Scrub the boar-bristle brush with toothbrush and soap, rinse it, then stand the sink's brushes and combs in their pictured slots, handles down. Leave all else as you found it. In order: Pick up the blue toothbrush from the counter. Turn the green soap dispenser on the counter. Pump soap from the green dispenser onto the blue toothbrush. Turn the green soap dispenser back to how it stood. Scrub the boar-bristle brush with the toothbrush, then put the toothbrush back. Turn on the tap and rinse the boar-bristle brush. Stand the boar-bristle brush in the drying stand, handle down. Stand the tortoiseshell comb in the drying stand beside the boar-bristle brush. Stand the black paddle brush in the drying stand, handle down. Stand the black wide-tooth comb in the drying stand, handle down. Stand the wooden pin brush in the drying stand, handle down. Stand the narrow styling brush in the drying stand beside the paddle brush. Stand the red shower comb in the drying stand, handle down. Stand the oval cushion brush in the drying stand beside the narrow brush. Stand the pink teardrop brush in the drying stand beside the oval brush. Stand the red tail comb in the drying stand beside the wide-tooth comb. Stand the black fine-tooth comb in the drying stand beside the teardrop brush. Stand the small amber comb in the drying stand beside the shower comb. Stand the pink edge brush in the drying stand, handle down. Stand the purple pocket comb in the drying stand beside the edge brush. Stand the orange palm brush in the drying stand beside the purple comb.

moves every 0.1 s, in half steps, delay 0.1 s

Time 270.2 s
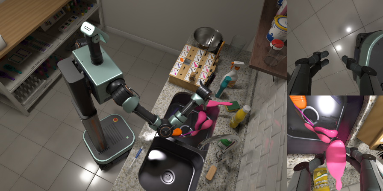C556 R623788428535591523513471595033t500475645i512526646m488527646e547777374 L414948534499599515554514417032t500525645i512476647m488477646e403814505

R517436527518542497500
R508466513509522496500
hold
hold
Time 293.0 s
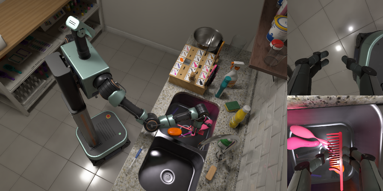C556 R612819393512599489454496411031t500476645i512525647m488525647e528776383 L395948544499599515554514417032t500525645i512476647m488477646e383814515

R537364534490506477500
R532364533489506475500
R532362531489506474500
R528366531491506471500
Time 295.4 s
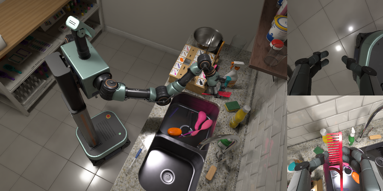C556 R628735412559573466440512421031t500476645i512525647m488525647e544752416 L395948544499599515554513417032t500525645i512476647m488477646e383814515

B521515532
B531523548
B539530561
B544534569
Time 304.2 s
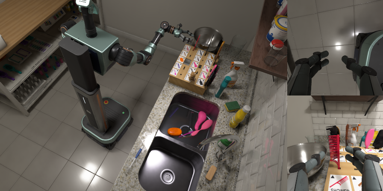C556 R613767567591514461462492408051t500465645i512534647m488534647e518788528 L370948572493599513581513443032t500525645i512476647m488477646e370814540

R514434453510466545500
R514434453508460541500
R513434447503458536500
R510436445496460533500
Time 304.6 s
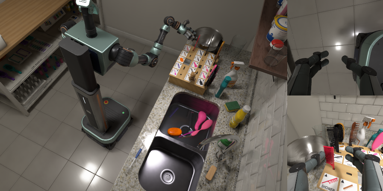C556 R616754558589544486489491401051t500465645i512534647m488534647e530786521 L370948571493599513581513443032t500525645i512476647m488477646e370814540

R507444448493464528500
R505456458493474520500
R500476478496486511500
R499490494
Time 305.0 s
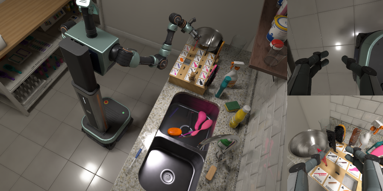C556 R617745549581558503512487402051t500465645i512534647m488534647e547776508 L370948571493599514581513443032t500525645i512476647m488477646e370814540

hold
R498498500500500500500
B500499499
B498493492
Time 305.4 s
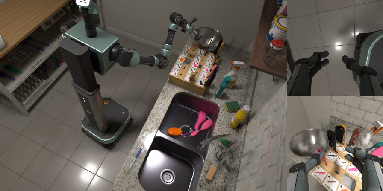C556 R617744549581559503514487402051t500465645i512534647m488534647e548775507 L370948572493599513581513443032t500525645i512476647m488477646e370814541

B495480478
B490465461
B486453447
B482444436
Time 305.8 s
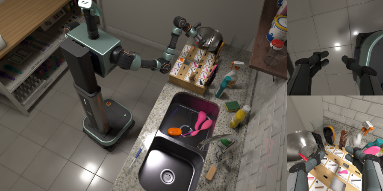C556 R626744528581559497506486401051t500465645i512534647m488534647e553775495 L382949569495599513577513437032t500525645i512476647m488477646e378814538

B481440432
B480439430
B482443435
B485452444
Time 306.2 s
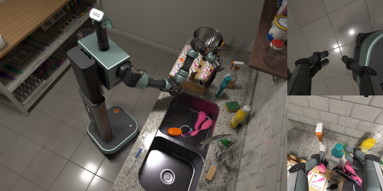C556 R645745466578559482487487402051t500465645i512534647m488534647e566775450 L413948554497599515563514424032t500525645i512476647m488477646e402814526

B488461454
B492476470
B497489487
hold
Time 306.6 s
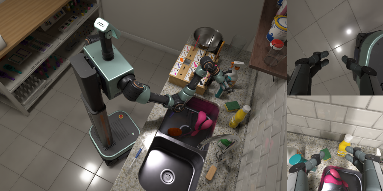C556 R650745428576559473476487404051t500465645i512534647m488534647e570775418 L429948543498599516554514417032t500525645i512476647m488477646e417814515

hold
hold
hold
hold
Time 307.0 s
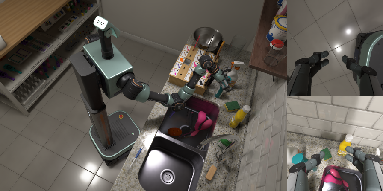C556 R649744431576559473476486404051t500465645i512534647m488534647e570775418 L428948545499599515554513417032t500525645i512476647m488477646e417814515

hold
hold
hold
R497526496495494505500
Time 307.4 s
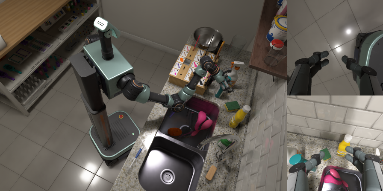C556 R649744430576559473476487404051t500465645i512534647m488534647e570775417 L429948544499599515554513417032t500525645i512476647m488477646e417814515

R498558490492488512500
R495594485487482521500
R489616482487478529500
R482624481486476535500
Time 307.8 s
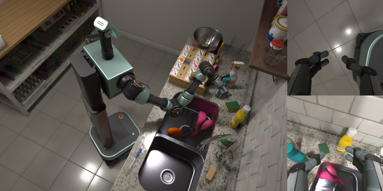C556 R649759428572565476487478403051t500465645i512534647m488534647e567779411 L429948544499599515554513417032t500525645i512476647m488477646e417814515

R478624480487474539500
R474624478489476543500
R471622477493476542500
R469622473495476542500
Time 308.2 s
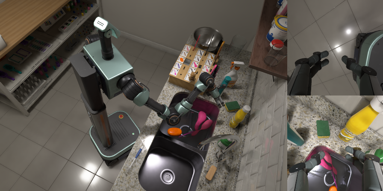C556 R644785424555581481510470405051t500465645i512534647m488534647e562784398 L429948544499599515554513417032t500525645i512476647m488477646e417814515

R466622472495476542500
R464622470497478541500
R462620470501478538500
R461620466504478536500
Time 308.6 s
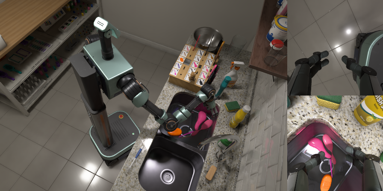C556 R637811419532594486534475409051t500465645i512534647m488534647e557786388 L429948544499599515554513417032t500525645i512476647m488477646e417814515

R460618460508476533500
R458616457510478531500
R457610453511480528500
R462590460512484522500
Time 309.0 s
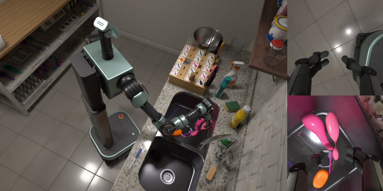C556 R628836411511599495553490416051t500465645i512534647m488534647e551787380 L429948544499599515554513417032t500525645i512476647m488477646e417814515

R470566469511488514500
R483534483507494507500
hold
hold
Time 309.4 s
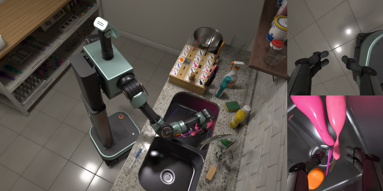C556 R623849406501600502559501419051t500465645i512534647m488534647e548788376 L429948544499599515554514417032t500525645i512476647m488477646e417814515

hold
hold
hold
hold
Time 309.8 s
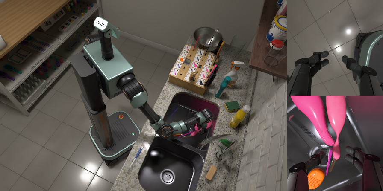C556 R623848406501600502559501419051t500465645i512534647m488534647e548787376 L429948544499599515554513417032t500525645i512476647m488477646e417814515

R496496503
hold
hold
R498498498
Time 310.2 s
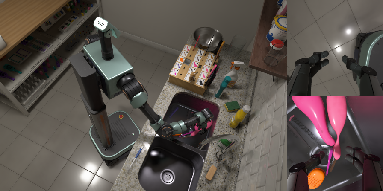C556 R623848406501600502559501419051t500465645i512534647m488534647e548788376 L429948544499599515554513417032t500525645i512476647m488477646e417814515

R498502498
R498516498498500500500
R496534501
R496548501498500498500
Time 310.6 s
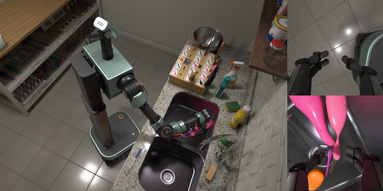C556 R623851406501600502559501419051t500465645i512534647m488534647e548788377 L429948544499599515554513417032t500525645i512476647m488477646e417814515

R498552500497502496500t500504500i500496500m500496500
R498542500t500505500i500495500m500495500
R498526500t500505500i500495500m500495500
Rt500505500i500495500m500495500
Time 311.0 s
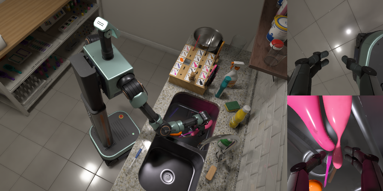C556 R623861406502600500558499419044t500469646i512531647m488531647e546792381 L429948544499599515554513417032t500525645i512476647m488477646e417814515

Rt500505500i500495500m500495500
Rt500505500i500495500m500495500
Rt500505500i500495500m500495500
R498498500t500505500i500495500m500495500
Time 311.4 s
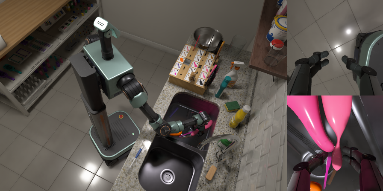C556 R623861406502600500558499419033t500475645i512525647m488525647e546793381 L429948544499599515554513417032t500525645i512476647m488477646e417814515

Rt500505500i500495500m500495500
Rt500505500i500495500m500495500
Rt500505500i500495500m500500499
Rt500505500i500495500m500501500
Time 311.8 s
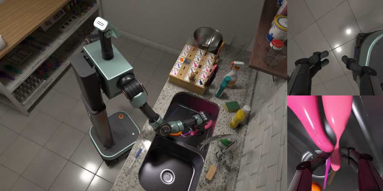C556 R622861406502600500558499419023t500480646i512520647m488521647e546793382 L429948544499599515554513417032t500525645i512476647m488477646e417814515

Rt500506500i500499500
Rt500504498i500496498m500496499
Rt500513495i500488496m500488497
Rt500519491i500482494m500482495
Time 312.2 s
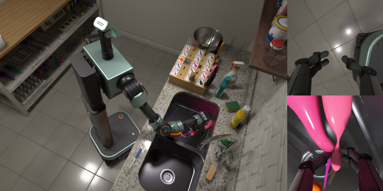C556 R622861406502600500558499419021t500483646i512520647m488523647e546793381 L429948544499599515554513417032t500525645i512476647m488477646e417814515

Rt500516494i500485496m500486496
Rt500516493i500486495
Rt500510496i500490497m500492497
Rt500502500m500497500
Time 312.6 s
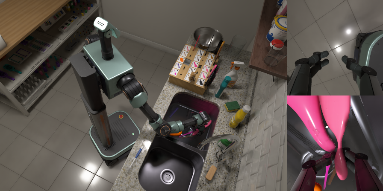C556 R623861406502600500558499419000t500497640i512507643m488509643e546793382 L429948544499599515554513417032t500525645i512476647m488477646e417814515

Rt500498502i500499501m500501501
Rt500496502i500502501m500503501
R498496498t500484504i500513503m500513503
R498494498t500472504i500525503m500523503
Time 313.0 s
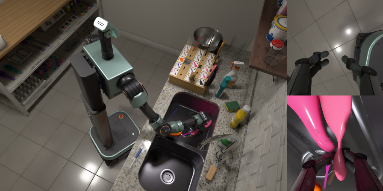C556 R623861406502600500558499419000t500494642i512507645m488510644e546793382 L429948544499599515554513417032t500525645i512476647m488477646e417814515

R498492500t500471503i500526502m500524502
Rt500478501
Rt500490500
Rt500497500
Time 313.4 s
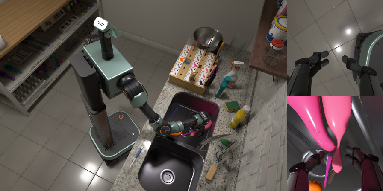C556 R623861406502600500558499419053t500464646i512533647m488534647e546792381 L429948544499599515554513417032t500525645i512476647m488477646e417814515

hold
hold
hold
hold
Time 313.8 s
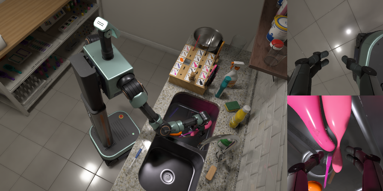C556 R623861406502600500558499419056t500463646i512535647m488536647e546792381 L429948544499599515554513417032t500525645i512476647m488477646e417814515

hold
hold
hold
hold
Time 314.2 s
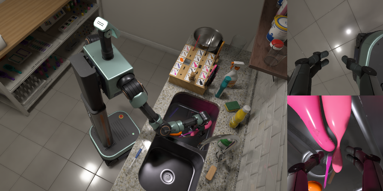C556 R623861406502600500558499419056t500463646i512535647m488536647e546792381 L429948544499599515554513417032t500525645i512476647m488477646e417814515

hold
R495498497t500502500i500498500m500499500
R493498493t500507499i500494499m500495499
R488498490t500503500i500498500m500498500
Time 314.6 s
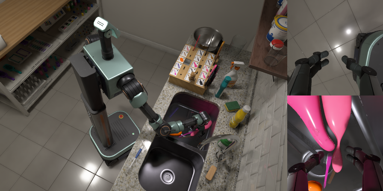C556 R622861406502600500558499419054t500463646i512535647m488536647e546792381 L429948544499599515554513417032t500525645i512476647m488477646e417814515

R486498488498500500500t500508498i500493498m500493499
R485498486t500499500i500501500m500500501
R486498488
R488498490
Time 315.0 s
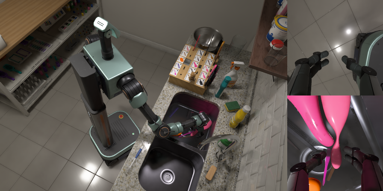C556 R620861403502600499558498419045t500468645i512531646m488532646e544792378 L429948544499599515554513417032t500525645i512476647m488477646e417814515

R490498492m500501500
hold
hold
hold
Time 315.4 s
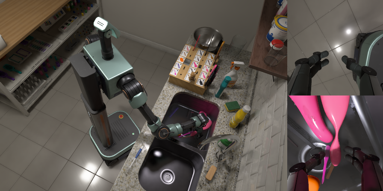C556 R618861402502600499558498419049t500466645i512533647m488533647e543791375 L429948544499599515554513417032t500525645i512476647m488477646e417814515

Rt500505500i500495500m500495500
hold
Ri500495500m500494500
Rt500505500i500495500m500494500
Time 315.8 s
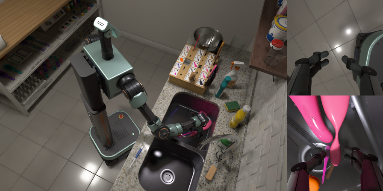C556 R618861402502600499558498419041t500470645i512529647m488529647e543791375 L429948544499599515554513417032t500525645i512476647m488477646e417814515

Ri500495500m500494500
Rt500505500i500495500m500494500
Rt500504500i500495500m500494500
Rt500504500i500495500m500494500
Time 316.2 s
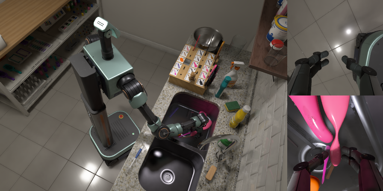C556 R618861402502600499558498419030t500475645i512523647m488522647e543791375 L429948544499599515554513417032t500525645i512476647m488477646e417814515

Rt500504500i500495500m500494500
Rt500499500i500495500m500499499
Rt500499500i500495500m500500499
Rt500504499i500498499m500496499
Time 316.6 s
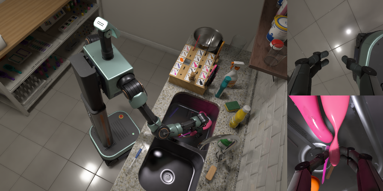C556 R618861402502600499558498419025t500476646i512518647m488519647e543791375 L429948544499599515554513417032t500525645i512476647m488477646e417814515

Rt500511497i500495498m500491498
Rt500516495i500491496m500487496
Rt500516494i500489496m500487495
hold
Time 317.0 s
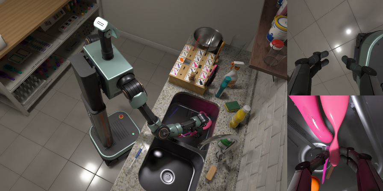C556 R618861402502600499558498419022t500478645i512517646m488518647e543791375 L429948544499599515554513417032t500525645i512476647m488477646e417814515

hold
Rm500487496
hold
hold
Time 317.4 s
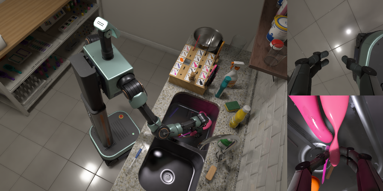C556 R618861402502600499558498419021t500479645i512517646m488518647e543791375 L429948544499599515554513417032t500525645i512476647m488477646e417814515

hold
hold
hold
hold
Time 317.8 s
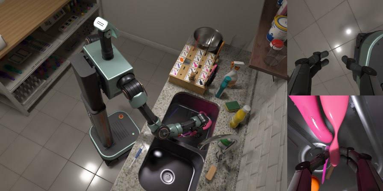C556 R618861402502600499558498419021t500479645i512517646m488518647e543791375 L429948544499599515554513417032t500525645i512476647m488477646e417814515

hold
hold
R498490500
R495484497
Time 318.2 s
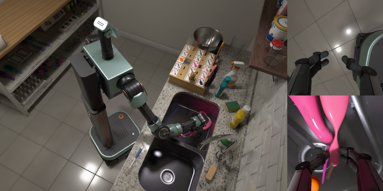C556 R618861402502600499558498419021t500479645i512517646m488518647e543791375 L429948544499599515554513417032t500525645i512476647m488477646e417814515

R482486479500498500500
R469492461
R462498450500496500500
R462498448500496500500
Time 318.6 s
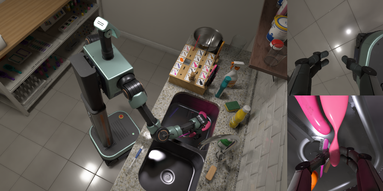C556 R614859397502600499559498419021t500479645i512517646m488518647e541788369 L429948544499599515554513417032t500525645i512476647m488477646e417814515

R462498450500496500500
R463496452500496500500
R463496456500496500500
R463496456500494500500
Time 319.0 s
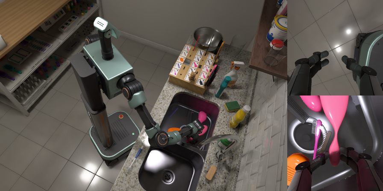C556 R608859388502600499561498421021t500479645i512517646m488518647e538777357 L429948544499599515554513417032t500525645i512476647m488477646e417814515

R468498459
R471500465502496500500
R482504481
R493506493500498500500t500514495
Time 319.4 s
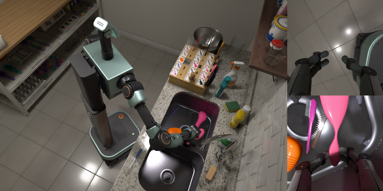C556 R601860379502600500564498423021t500479645i512517646m488518647e539761349 L429948544499599515554514417032t500525645i512476647m488477646e417814515

R498504500t500509497i500495498m500493497
Rt500499499i500504499m500503499
Rt500492501i500510500m500510500
Rt500491501i500511500m500510500
